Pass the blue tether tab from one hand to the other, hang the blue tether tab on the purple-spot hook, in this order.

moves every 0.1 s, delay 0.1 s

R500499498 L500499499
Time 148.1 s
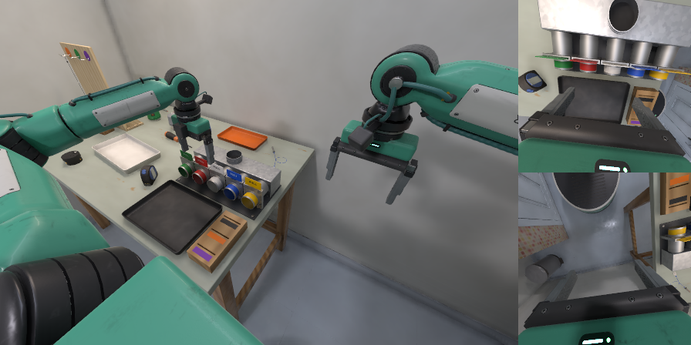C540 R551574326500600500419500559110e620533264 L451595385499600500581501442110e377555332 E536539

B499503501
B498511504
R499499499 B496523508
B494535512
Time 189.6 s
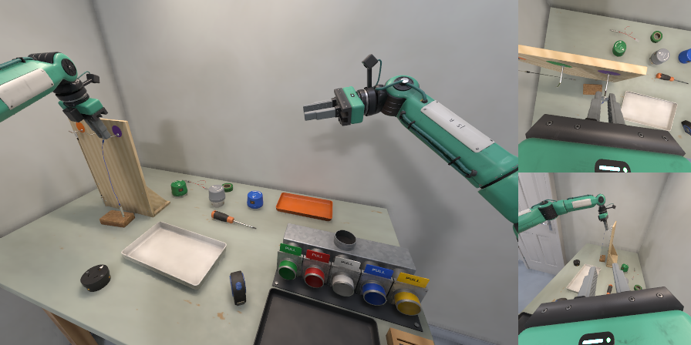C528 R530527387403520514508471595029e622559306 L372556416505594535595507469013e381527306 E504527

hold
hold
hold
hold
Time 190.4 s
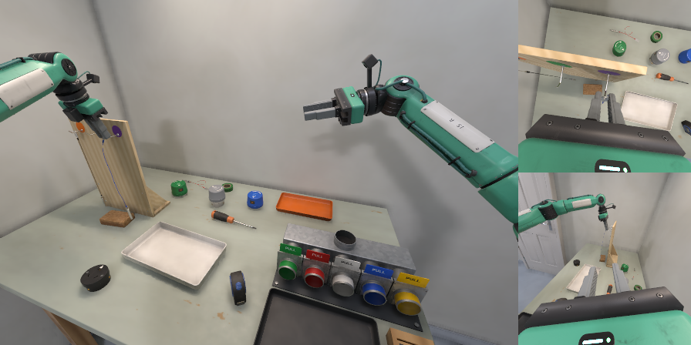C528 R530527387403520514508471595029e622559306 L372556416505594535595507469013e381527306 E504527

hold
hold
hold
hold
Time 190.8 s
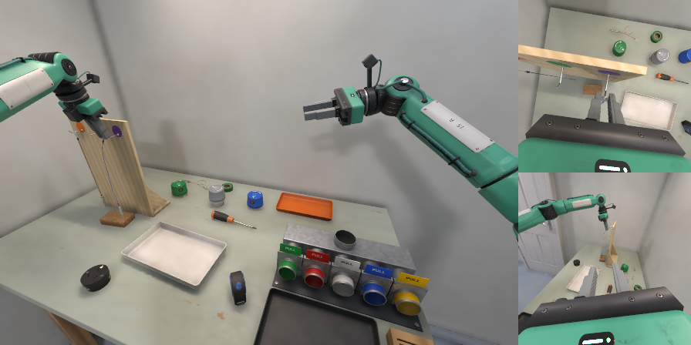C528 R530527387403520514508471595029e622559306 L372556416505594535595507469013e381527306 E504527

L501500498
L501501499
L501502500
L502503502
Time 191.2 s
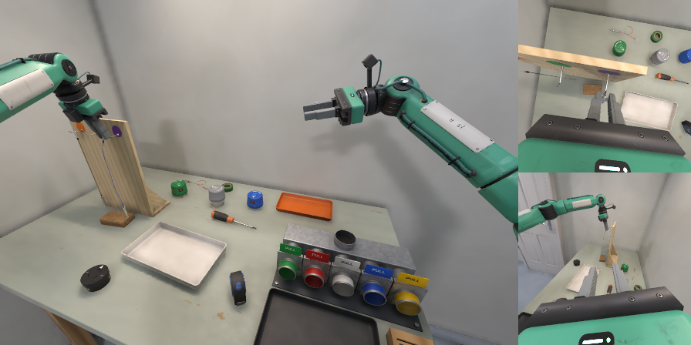C528 R530527387403520514508471595029e622559306 L372556416505594535595507469013e381528306 E504527

L503503503502501499500
L503503503505501498500
L502504503507500497500
L502503503508500497500
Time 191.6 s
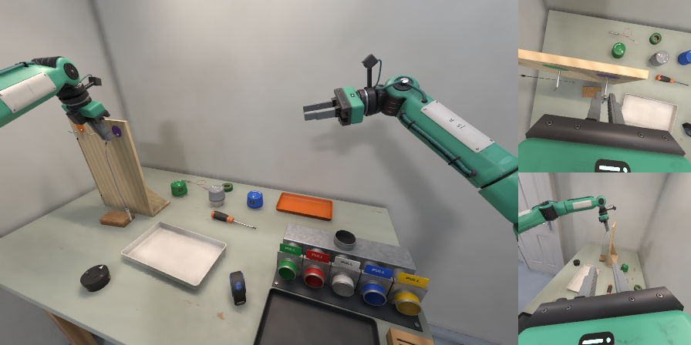C528 R530527387403520514508471595029e622559306 L373558418507592539595506468013e378530305 E504527

L503502505510501497500
L504501506511501496500
L504500505509501496500
L503499502506501498500
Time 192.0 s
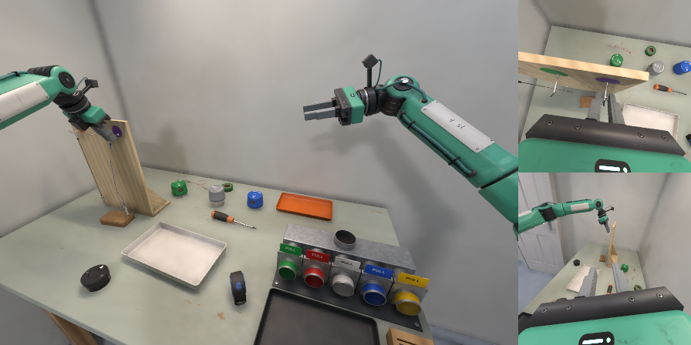C528 R530527387403520514508471595029e622559306 L373559421512585551595506469013e372533301 E504527

L502500500503500499500
hold
hold
hold
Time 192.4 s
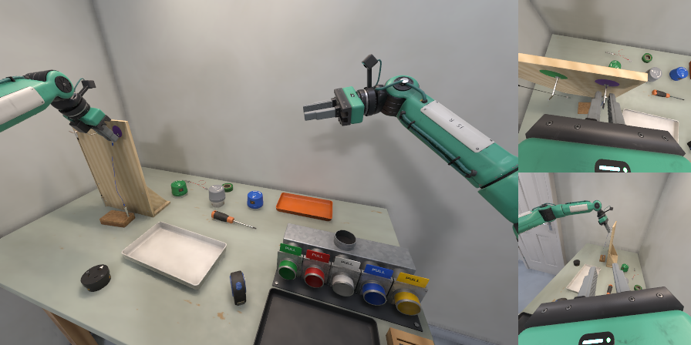C528 R530527387403520514508471595029e622559306 L374559422513583555595506469013e371534300 E504527

hold
hold
hold
hold
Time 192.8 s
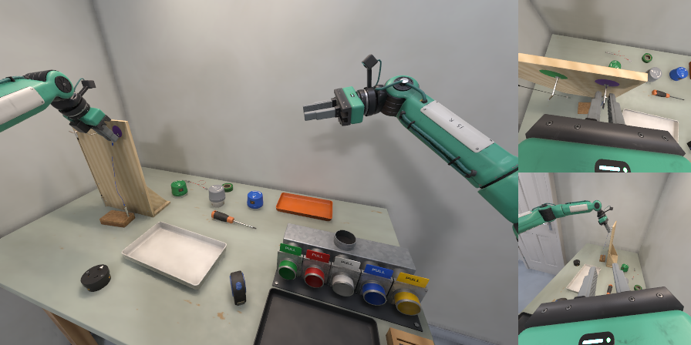C528 R530527387403520514508471595029e622559306 L374559422513583555595506469013e371534300 E504527

L501500499500500500521
hold
hold
hold
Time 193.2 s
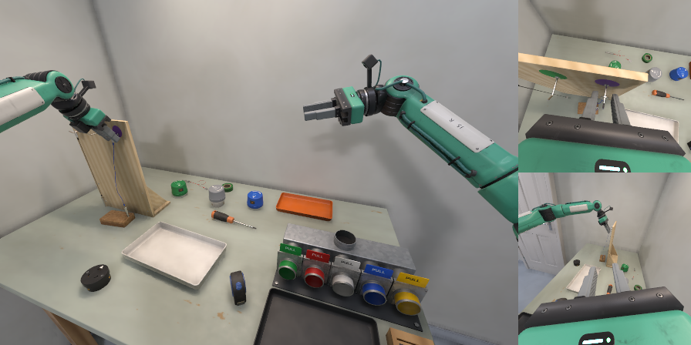C528 R530527387403520514508471595029e622559306 L374560422513583555595506469034e370534300 E504527

L501497498
L501495497
L500493495
L498489488e498493495
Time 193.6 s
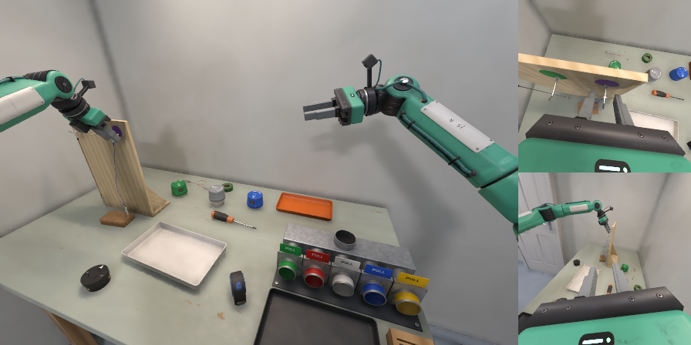C528 R530527387403520514508471595029e622559306 L374559421513583555595506469034e371534300 E504527

L496484481
L493478471
L491477464
L490478461
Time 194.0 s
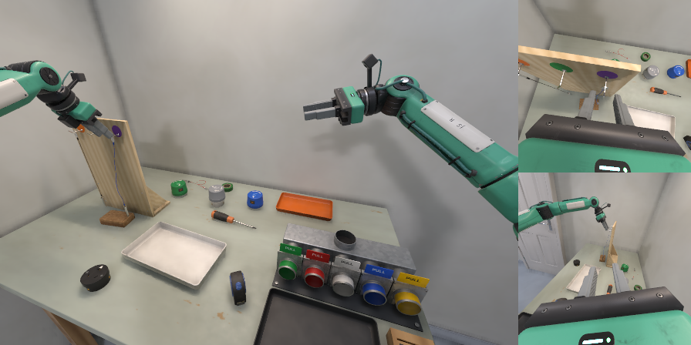C528 R530527387403520514508471595029e622559306 L372553414513583555595506469034e366531293 E504527

L491481463499501500500
L493485472e490498483
L497490482
L500495491
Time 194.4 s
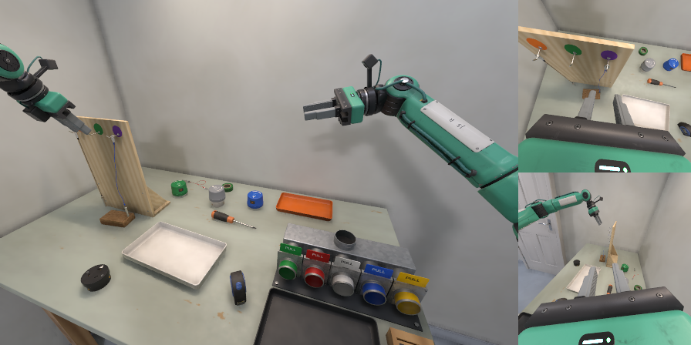C528 R530527387403520514508471595029e622559306 L368545400513583555595506468034e358531282 E504527

hold
hold
hold
hold
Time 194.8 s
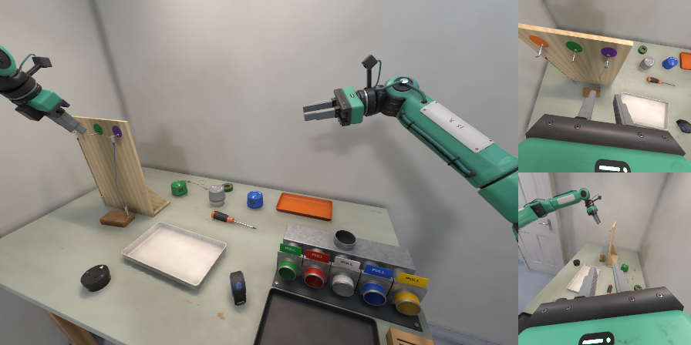C528 R530527387403520514508471595029e622559306 L367544398513583554595506468034e357531281 E504527

hold
hold
L501498499
hold
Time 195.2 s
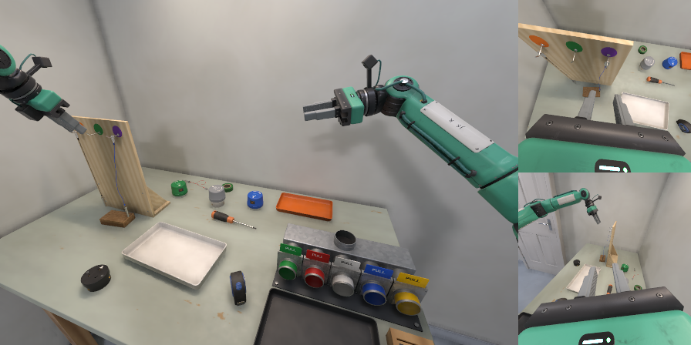C528 R530527387403520514508471595029e622559306 L367544398513583554595506468034e357531281 E504527

hold
hold
hold
hold
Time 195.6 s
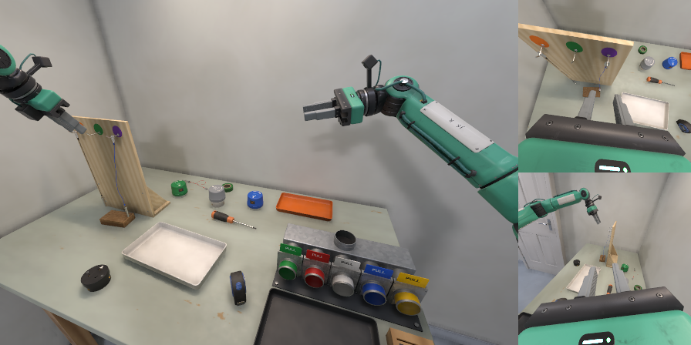C528 R530527387403520514508471595029e622559306 L367544398513583554595506468034e357531281 E504527

done
